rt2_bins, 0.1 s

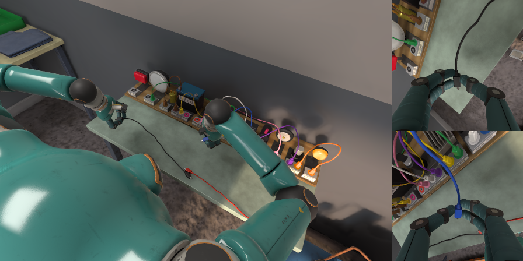R 464 -45 108, 29 19 -94, -51 -80 -31, 7, tips 0 -12 144, 12 12 146, -12 13 146. L 363 301 105, 41 6 -91, -84 -37 -40, 8, tips 0 12 144, 12 -12 145, -12 -13 146. Base. Camera 12 -221 729, 57 29 -77, 50 -86 5

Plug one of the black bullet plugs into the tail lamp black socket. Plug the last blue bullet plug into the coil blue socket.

0 128 116 128 127 120 134 255 128 128 128 128 128 128 128 128 128 130 137 129 124 119 136 255 128 128 128 128 128 128 128 128 128 128 128 128
